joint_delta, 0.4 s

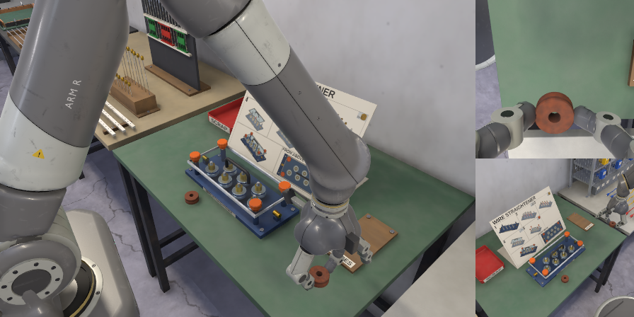R joints -4 25 -18 122 3 40 -40, 497 -92 108, 1 0 -100, 99 11 1, 34, tips 0 -30 175, 30 98 175, 0 28 177, -30 100 174. Torso joints 766. Base. Camera 161 -420 725, 37 71 -60, 88 -48 -4

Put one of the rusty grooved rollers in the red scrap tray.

R576447589487393565146486t500511497i500497501m500482494r500494502 B500500500
